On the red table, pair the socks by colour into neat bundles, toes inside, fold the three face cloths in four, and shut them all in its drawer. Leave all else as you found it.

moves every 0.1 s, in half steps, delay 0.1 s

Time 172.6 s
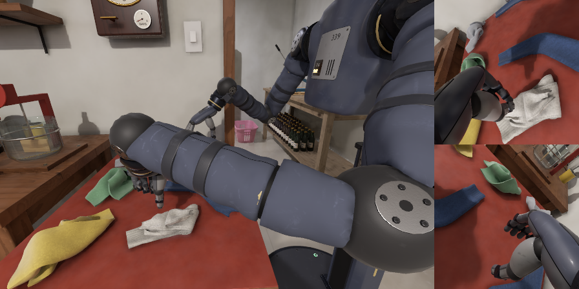C520 R484563430500600500402500480066t515506624i521587625m504587625r488588621l473588610e559549486 L464571350500600500530500405000t515459624i517448625m507456571r490460563l479461557e538533290

L498500498t500505500i499494500m500500502r500500502
L494502496t500506500i499492500m500500503r500500502l500500502
L492502496t500508501i499491501r500500502
L492502496500502500500l500500501
L492504496t500506500i499495500
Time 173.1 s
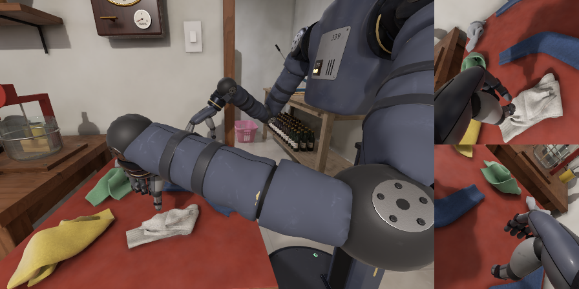C520 R484563430500600500402500480066t515506624i521587625m504587625r488588621l473588610e559549486 L463571349500600500530500405003t515466624i516440625m507456574r490460566l479461559e537532291

L490504497
L490502497t500506500i499494500
L490502497i500495500
L492502496500502500500t500506500i500494500
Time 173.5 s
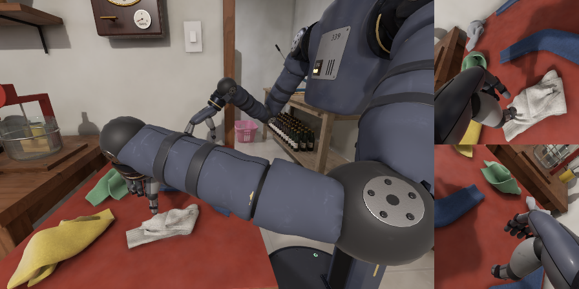C520 R484563430500600500402500480066t515506624i521587625m504587625r488588621l473588610e559549486 L461572348500600500529500404011t515472624i515435625m507456575r490460566l479461559e536532292

L492502496
L492504494t501506500i500494500
L490504497i500496500
L490502497t500506500i500494500
